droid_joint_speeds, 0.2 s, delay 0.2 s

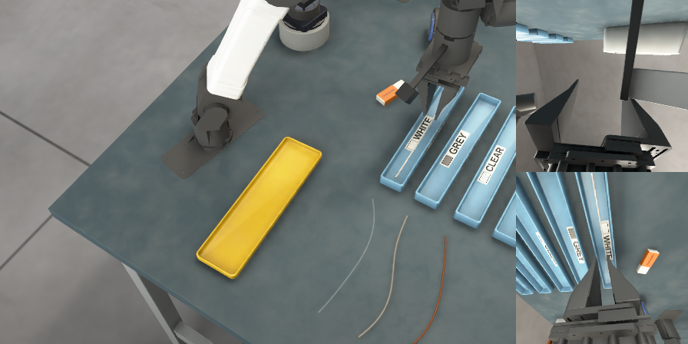R joints 49 27 84 67 92 -55, 335 -46 62, 4 0 -100, -97 -24 -4, 16. L joints -42 -76 165 23 39 -27, 270 327 120, 95 -19 -24, 24 96 16, 75. Camera 629 -641 810, -46 34 -82, 69 72 -8

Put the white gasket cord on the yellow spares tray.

[0.00, 0.00, 0.01, -0.01, 0.00, 0.00, 0.79, 0.00, 0.00, 0.00, 0.00, 0.00, 0.00, 0.00]
